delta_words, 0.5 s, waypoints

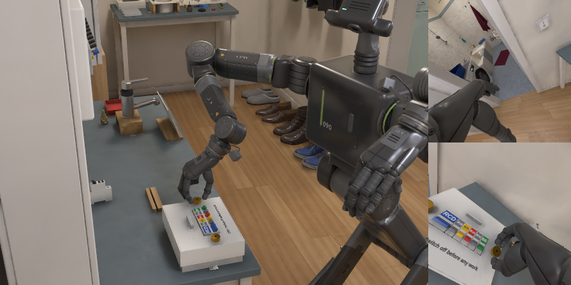R -44 893 1417, 1 100 1, -96 1 -29, 28, tips 15 25 124, 24 68 126, 6 68 125, -10 40 63, -21 39 57. L 289 544 865, 0 100 1, 85 0 52, 96, tips 15 12 123, 21 -106 124, 4 -106 125, -13 -107 122, -28 -104 102. Base. Camera 991, 0 45 89, 100 -1 0

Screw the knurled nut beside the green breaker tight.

R right 1 away 1 tipnear 1 ccw 51 open 1t500500500i500500500m500500500r500500502l500500503 L right 0 tipaway 0 B500500500
